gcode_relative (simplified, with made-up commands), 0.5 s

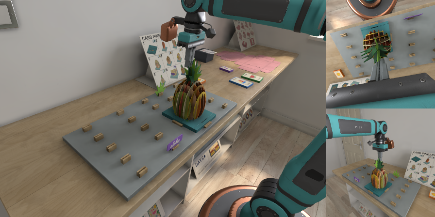R 499 143 253, 0 0 -100, -32 95 0, 1. Camera -91 628 520, 71 -46 -53, -51 -86 6

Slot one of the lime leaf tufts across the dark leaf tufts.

G91 G1 X-0.2 Y-0.6 Z-0.1 A0.0 B0.0 C0.0 S15.9
